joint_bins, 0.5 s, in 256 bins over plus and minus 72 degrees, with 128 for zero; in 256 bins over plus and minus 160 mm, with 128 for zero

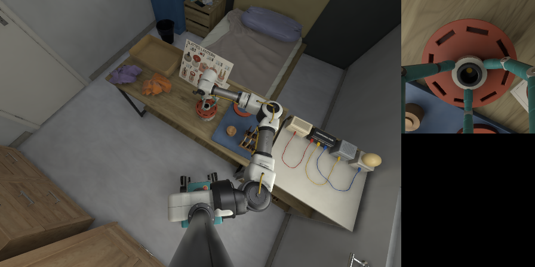R joints 90 30 -92 91 87 -87 94, 646 -108 889, 0 0 -100, 84 -55 0, 48, tips 0 -29 198, 28 17 199, -26 16 199. Torso joints 335. Base. Camera 76 -13 1834, 36 -3 -93, -10 -100 0

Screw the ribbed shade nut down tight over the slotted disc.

126 128 130 127 127 127 227 49 128 122 130 136 132 132 121 132 132 129 128 128 128
